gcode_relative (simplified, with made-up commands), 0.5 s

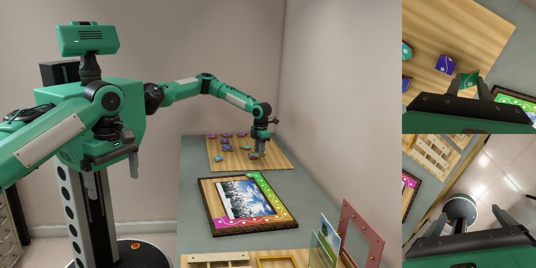R 447 -225 293, 0 -1 -100, 0 -100 1, 110. L 439 603 72, 0 0 -100, 81 -59 0, 38. Base. Camera 981 -581 638, -57 75 -35, 80 60 -1

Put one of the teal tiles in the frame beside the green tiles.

T2 G91 G1 X8.5 Y-134.6 Z-7.0 A0.4 B0.1 C-6.3 S28.1
